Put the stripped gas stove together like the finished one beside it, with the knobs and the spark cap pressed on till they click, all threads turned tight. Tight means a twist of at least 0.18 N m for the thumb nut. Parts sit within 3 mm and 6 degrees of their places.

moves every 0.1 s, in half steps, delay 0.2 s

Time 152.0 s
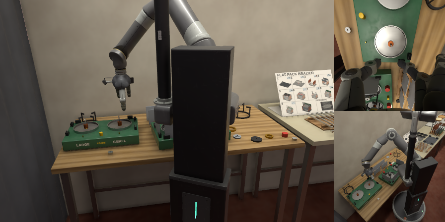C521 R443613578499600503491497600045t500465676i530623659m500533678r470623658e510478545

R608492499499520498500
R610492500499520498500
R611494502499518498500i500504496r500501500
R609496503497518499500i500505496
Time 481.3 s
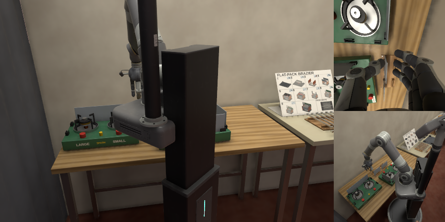C521 R457610609498599512484488598022t500476676i530521678m500521678r470521678e469472530

R594536516
R577544514499502498500
R558546510
R534542505
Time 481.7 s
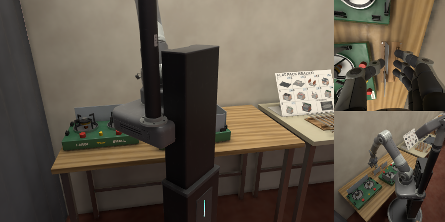C521 R481619612498599512485488598022t500476676i530521678m500521678r470521678e480476539

R513530502
R502516499
R500504500
hold
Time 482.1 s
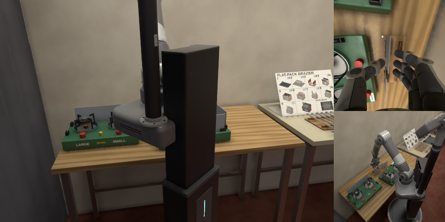C521 R485625613498599512485488598022t500476676i530521678m500521678r470521678e482479544

hold
R502516499
R502532499498502501500
R500542500
R501542502
